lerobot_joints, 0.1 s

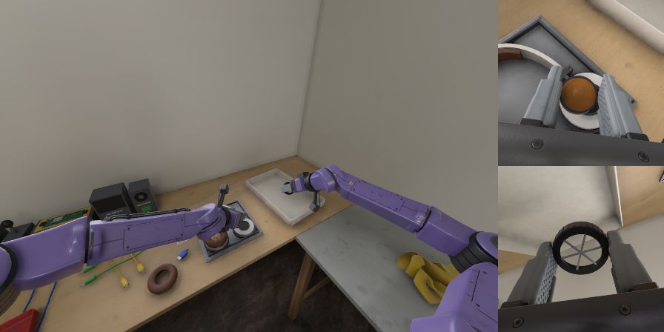R joints 103 86 79 107 67 52 -166, 595 -412 122, 73 14 -67, -3 98 18, 54. L joints 114 5 61 90 58 31 57, 567 -164 94, 53 -57 -63, -73 -68 0, 39. Torso joints 630. Base. Camera 134 -35 571, 80 -32 -51, -38 -93 0
{"right_j1.pos": 103.0, "right_j2.pos": 85.7, "right_j3.pos": 79.1, "right_j4.pos": 106.7, "right_j5.pos": 67.3, "right_j6.pos": 52.2, "right_j7.pos": -165.9, "right_grip.pos": 57, "left_j1.pos": 114.1, "left_j2.pos": 4.6, "left_j3.pos": 60.9, "left_j4.pos": 90.1, "left_j5.pos": 57.6, "left_j6.pos": 30.7, "left_j7.pos": 57.5, "left_grip.pos": 41, "t1.pos": 630.5, "forward.pos": 0.0, "left.pos": 0.0, "turn_left.pos": 0.0}

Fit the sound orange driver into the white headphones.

{"right_j1.pos": 103.0, "right_j2.pos": 85.7, "right_j3.pos": 79.1, "right_j4.pos": 106.7, "right_j5.pos": 67.3, "right_j6.pos": 52.3, "right_j7.pos": -165.9, "right_grip.pos": 52, "left_j1.pos": 110.6, "left_j2.pos": 1.4, "left_j3.pos": 61.0, "left_j4.pos": 87.1, "left_j5.pos": 55.1, "left_j6.pos": 29.5, "left_j7.pos": 58.5, "left_grip.pos": 38, "t1.pos": 630.4, "forward.pos": 0.0, "left.pos": 0.0, "turn_left.pos": 0.0}
